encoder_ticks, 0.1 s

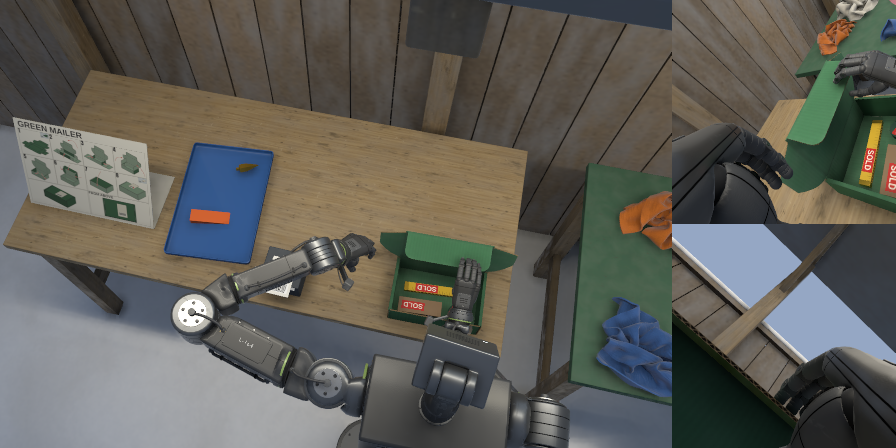R joints 5 17 -50 100 -102 -54 106, 543 -49 1013, 95 -1 -30, 30 0 95, 36, tips 13 13 104, 18 62 105, 3 62 105, -10 66 102, -23 67 92. L joints 104 82 -101 137 79 -51 25, 455 210 1141, 1 -7 -100, -81 58 -5, 39, tips 13 -13 105, 18 -66 106, 3 -65 106, -11 -66 102, -23 -68 92. Torso joints 845. Base. Camera -125 116 2594, 42 11 -90, 20 -98 -2
2109,2246,1484,3188,889,1439,3260,36,13,13,104,18,62,105,3,62,105,-10,66,102,-23,67,92,3234,2976,897,3608,2944,1463,2336,39,13,-13,105,18,-66,106,3,-65,106,-11,-66,102,-23,-68,92,845,0,0,2048

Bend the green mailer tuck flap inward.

2094,2244,1503,3258,930,1459,3186,37,13,13,104,18,63,105,3,63,106,-10,66,102,-23,67,92,3211,2985,887,3610,2864,1464,2441,40,13,-13,105,18,-66,106,3,-65,106,-11,-66,102,-23,-68,92,845,0,0,2048
